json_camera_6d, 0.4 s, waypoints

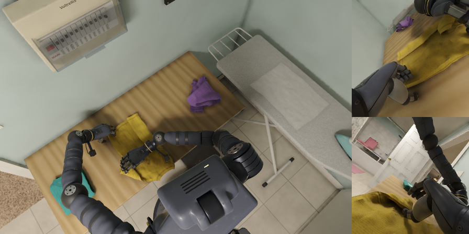R -236 267 1218, -52 67 53, -58 17 -80, 41, tips 15 19 124, 21 75 126, 4 75 125, -13 75 121, -28 77 109. L -369 115 1304, 3 35 94, -78 60 -19, 42, tips 16 -18 124, 21 -75 125, 4 -76 125, -12 -76 122, -27 -78 109. Base. Camera 1266, 0 -38 -92
{"right": {"position": [-0.236, 0.267, 1.218], "rotation": [0.622, 0.723, -0.299, -0.581, 0.171, -0.796], "gripper": 0.041, "thumb": [0.015, 0.019, 0.124], "index": [0.021, 0.075, 0.126], "middle": [0.004, 0.075, 0.125], "ring": [-0.013, 0.075, 0.121], "little": [-0.028, 0.077, 0.109]}, "left": {"position": [-0.369, 0.115, 1.304], "rotation": [0.626, 0.724, -0.289, -0.779, 0.596, -0.195], "gripper": 0.042, "thumb": [0.016, -0.018, 0.124], "index": [0.021, -0.075, 0.125], "middle": [0.004, -0.076, 0.125], "ring": [-0.012, -0.076, 0.122], "little": [-0.027, -0.078, 0.109]}, "base": [0.000, 0.000, 0.000]}

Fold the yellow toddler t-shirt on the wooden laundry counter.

{"right": {"position": [-0.237, 0.268, 1.221], "rotation": [0.622, 0.723, -0.300, -0.581, 0.170, -0.796], "gripper": 0.029, "thumb": [0.015, 0.025, 0.124], "index": [0.021, 0.067, 0.126], "middle": [0.004, 0.071, 0.125], "ring": [-0.013, 0.070, 0.121], "little": [-0.027, 0.071, 0.109]}, "left": {"position": [-0.367, 0.114, 1.308], "rotation": [0.626, 0.722, -0.295, -0.779, 0.597, -0.190], "gripper": 0.032, "thumb": [0.015, -0.022, 0.124], "index": [0.021, -0.071, 0.125], "middle": [0.004, -0.070, 0.126], "ring": [-0.012, -0.071, 0.122], "little": [-0.027, -0.073, 0.109]}, "base": [0.000, 0.000, 0.000]}
